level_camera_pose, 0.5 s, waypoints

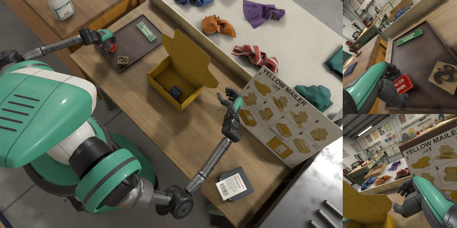R 285 1000 462, -43 47 77, 87 0 49, 29, tips 15 25 124, 22 69 125, 4 69 125, -12 68 121, -28 70 109. L -269 1163 797, 0 100 1, -47 0 -88, 50, tips 15 -14 124, 21 -78 125, 4 -79 125, -13 -79 122, -27 -86 110. Base. Camera 1183, 5 94 34, 100 -5 0
R571750365457547577587500549029t500500500i500500500m500500500r500500500l500500500 L433791449500600501453500412050t500500500i500500500m500500500r500500500l500500500 B500500500

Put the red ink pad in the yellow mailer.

L433791449500600500452500412033t501491500i500505500m500503500r500505500l499496499
